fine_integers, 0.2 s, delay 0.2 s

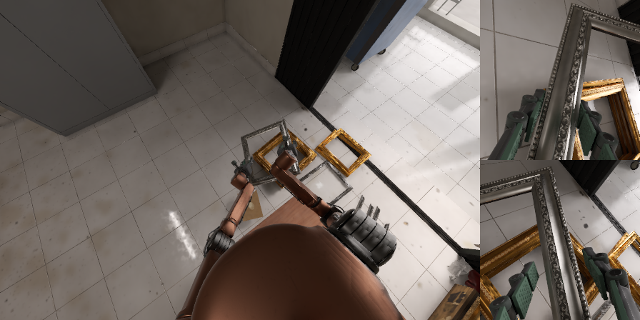R 568 -533 378, 36 -62 -70, -37 -78 50, 64. L 671 -309 216, 44 -62 -65, -37 -79 50, 44. Camera 372 -23 1273, 30 -21 -93, -57 -82 1
56781,-53250,37775,24171,-3222,6282,6416,67066,-30940,21627,23838,-2797,7470,4362

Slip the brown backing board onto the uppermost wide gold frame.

56391,-50555,41189,24258,-3204,6445,6416,67052,-30964,21720,23718,-2704,7423,3448
